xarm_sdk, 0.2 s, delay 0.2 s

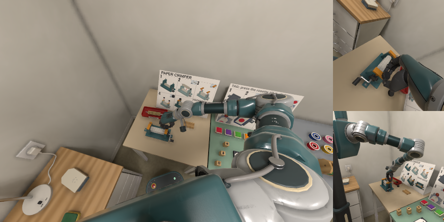R 416 -116 107, 0 0 -100, 37 93 0, 20, tips 15 29 124, 24 65 125, 6 63 125, -10 42 56, -22 42 51. Base. Head -17 57. Camera 121 -24 779, 52 -15 -84, -29 -96 0
arm.set_servo_cartesian([415.6, -115.6, 106.7, -179.8, -0.1, 158.3])
arm.set_gripper_position(179)
arm.move_thumb(15.3, 28.6, 123.7)
arm.move_index(23.7, 64.5, 125.4)
arm.move_middle(6.0, 63.0, 125.4)
arm.move_ring(-9.6, 42.2, 56.2)
arm.move_little(-22.0, 42.0, 51.0)
base.move(0.0, 0.0, 0.0)
head.move(-16.8, 57.3)

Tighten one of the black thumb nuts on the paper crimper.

arm.set_servo_cartesian([413.0, -114.3, 106.7, -180.1, 0.3, 121.9])
arm.set_gripper_position(49)
arm.move_thumb(17.9, 41.7, 120.0)
arm.move_index(23.0, 57.3, 123.4)
arm.move_middle(5.9, 56.7, 122.3)
arm.move_ring(-9.7, 42.3, 56.1)
arm.move_little(-21.5, 41.7, 51.2)
base.move(0.1, 0.0, 0.0)
